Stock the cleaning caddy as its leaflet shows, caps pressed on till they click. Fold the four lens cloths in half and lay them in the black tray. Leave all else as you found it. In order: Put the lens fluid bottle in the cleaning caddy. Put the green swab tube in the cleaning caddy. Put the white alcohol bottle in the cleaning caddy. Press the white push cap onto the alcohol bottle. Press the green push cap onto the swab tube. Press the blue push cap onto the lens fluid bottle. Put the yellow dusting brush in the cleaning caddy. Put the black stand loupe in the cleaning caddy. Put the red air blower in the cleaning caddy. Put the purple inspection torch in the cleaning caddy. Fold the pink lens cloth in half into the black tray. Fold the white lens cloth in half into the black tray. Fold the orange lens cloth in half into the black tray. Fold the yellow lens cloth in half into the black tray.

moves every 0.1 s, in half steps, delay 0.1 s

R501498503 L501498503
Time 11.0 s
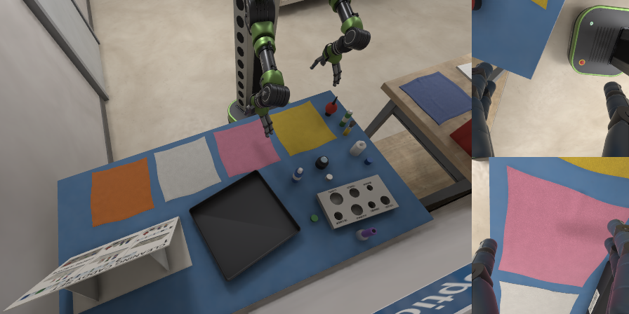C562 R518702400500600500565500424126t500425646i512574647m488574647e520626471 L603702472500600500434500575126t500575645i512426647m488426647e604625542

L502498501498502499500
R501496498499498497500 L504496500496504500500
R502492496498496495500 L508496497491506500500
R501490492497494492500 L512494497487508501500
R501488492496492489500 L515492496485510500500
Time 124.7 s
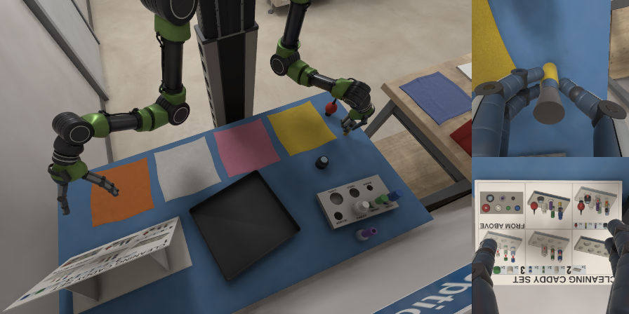C562 R381671304521583449590505544126t500425646i512574647m488574647e434670395 L625717402500600500600500506015t500517646i512485647m488486647e550675464

Lt500494498i500502499m500505498
Lt500493498i500502499
Li500503498m500505498
Li500504498m500506498
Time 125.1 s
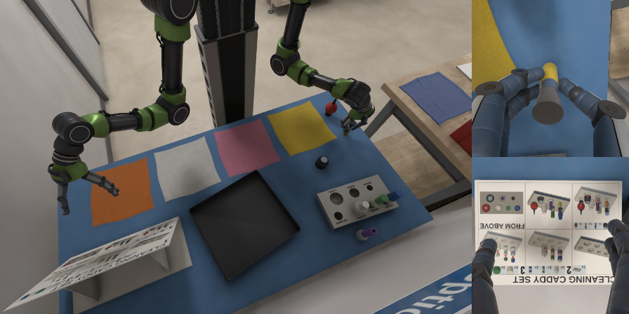C562 R381671304521583449590505544126t500425646i512574647m488574647e434670395 L625717402500600500600500506014t500516645i512485646m488486647e550675464

hold
Li500504499
hold
hold
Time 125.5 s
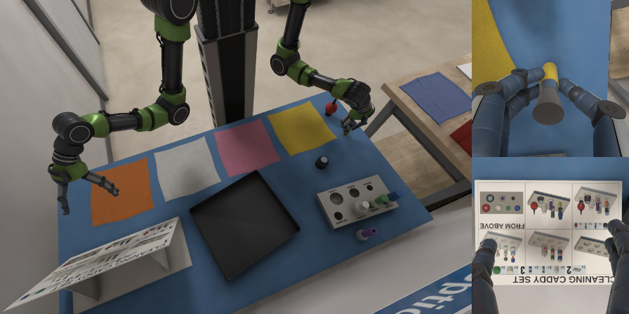C562 R381671304521583449590505544126t500425646i512574647m488574647e434670395 L625717402500600500600500506013t500516645i512485646m488487647e550675464

L502492502
L502482502
L502468500
L502458496
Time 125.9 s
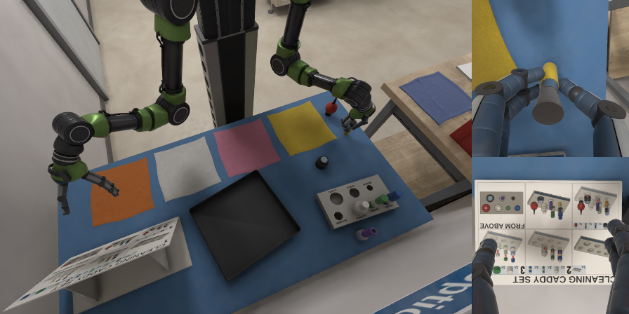C562 R381671304521583449590505544126t500425646i512574647m488574647e434670395 L625715402500600500600500506013t500516645i512485646m488487647e551675464

L503446486
L504440474
L506448452
L508464432500498502500
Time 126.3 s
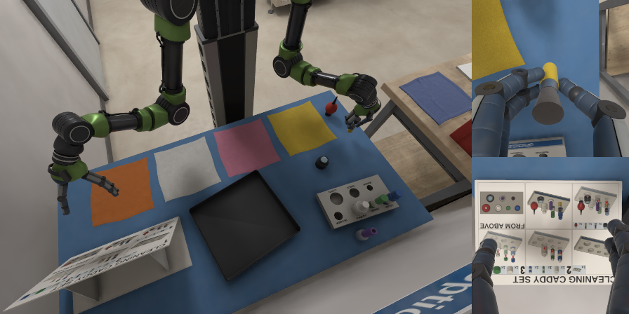C562 R381671304521583449590505544126t500425646i512574647m488574647e434670395 L625706397500600500600500506013t500516645i512485646m488487647e555675459

L509480416
L509490410
L507496408
L508496408498498500500
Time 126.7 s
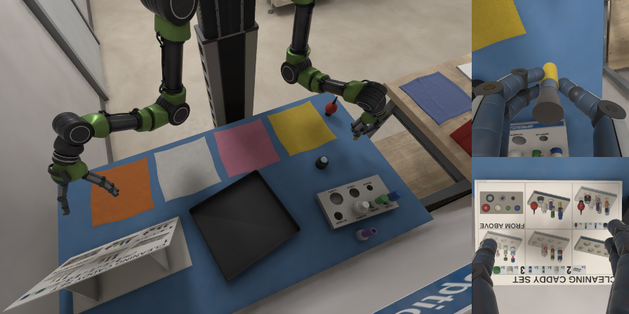C562 R381671304521583449590505544126t500425646i512574647m488574647e434670395 L627703382499600500600501507013t500516645i512485646m488487647e563674448

L508496408
L508496408
L508496408
L507496410498498500500
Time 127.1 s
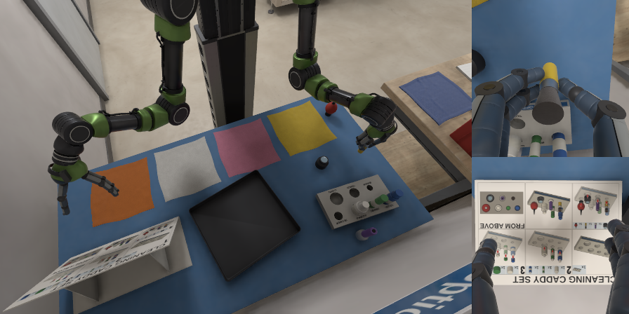C562 R381671304521583449590505544126t500425646i512574647m488574647e434670395 L628703366499600500600501508013t500516645i512485646m488487647e569671436

L507498410
L507498410
L510496408
L510496408498498500500
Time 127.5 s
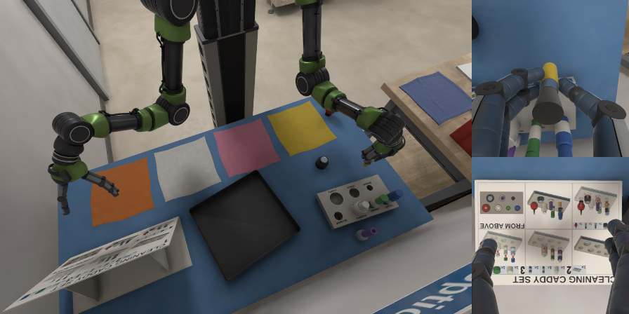C562 R381671304521583449590505544126t500425646i512574647m488574647e434670395 L629703352499600500600501509013t500516645i512485646m488487647e573668427

L507496412
L507498420t500493498i500505499m500506498
L505508436t500492497i500506498m500507498
L506520454
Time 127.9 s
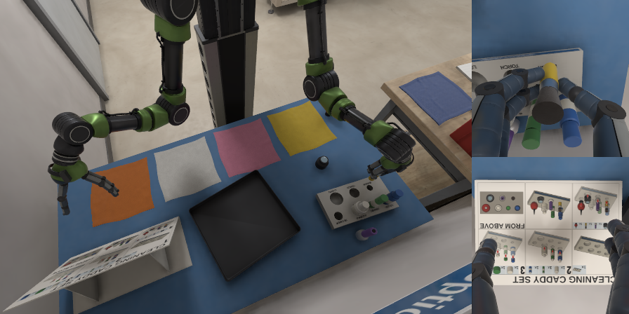C562 R381671304521583449590505544126t500425646i512574647m488574647e434671395 L630703337499600499600501510013t500516645i512485646m488487647e577662414

L504524476
L503522490m500508497
L502514498t500495499i500504499m500506498
hold
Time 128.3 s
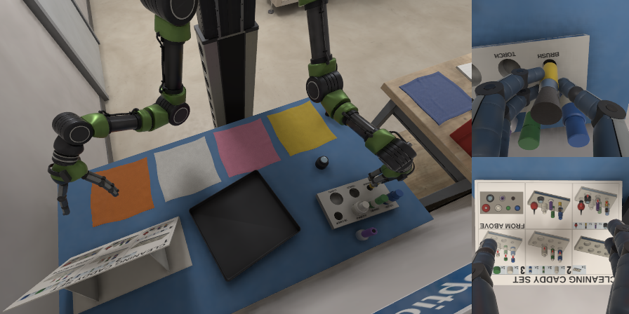C562 R381671304521583449590505544126t500425646i512574647m488574647e434671396 L631707332500600499600501510013t500516645i512485646m488487647e578658409

Lt500495498
Lm500505498
hold
hold
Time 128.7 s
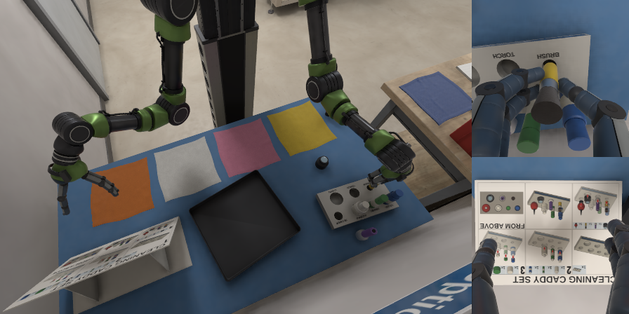C562 R381671304521583449590505544126t500425646i512574647m488574647e434671396 L631707332500600499600501510013t500516645i512485646m488487647e578658409

L500502502
L500506502
L498510502
L500510502
L500512502
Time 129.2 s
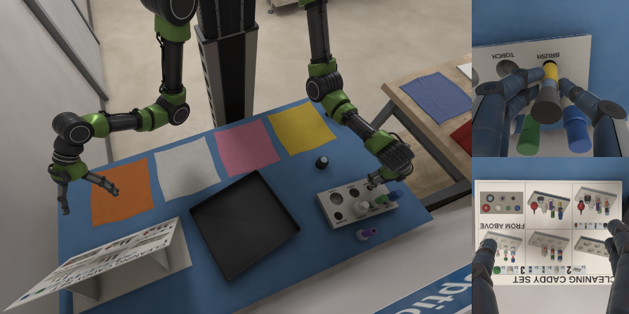C562 R381671304521583449590505544126t500425646i512574647m488574647e434671395 L631708332500600499600500510013t500516645i512485646m488487647e578658409

L500512502
L500512502
L500512502
L500512502
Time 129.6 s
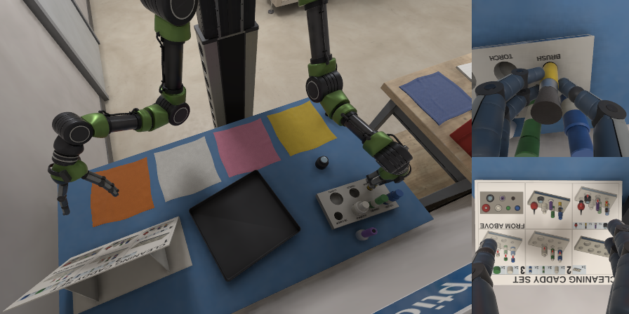C562 R381671304521583449590505544126t500425646i512574647m488574647e434671395 L631711332500600499600501510013t500516645i512485646m488487647e578659409

L500512502
L500512502
L502512502
L502512502
